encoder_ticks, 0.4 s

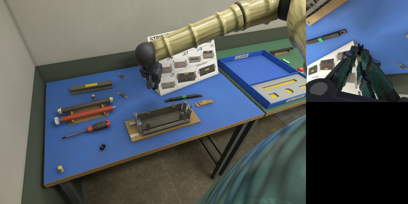R joints 103 55 59 116 -118 -84 126, 703 -358 126, 25 -41 -88, 87 50 1, 11. Torso joints 707. Base. Camera 174 101 671, 55 -47 -69, -63 -78 3
3219,2673,2716,3371,711,1096,3484,11,707,0,0,2048

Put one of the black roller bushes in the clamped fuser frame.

3296,2862,2665,3548,620,1159,3224,8,708,0,0,2048
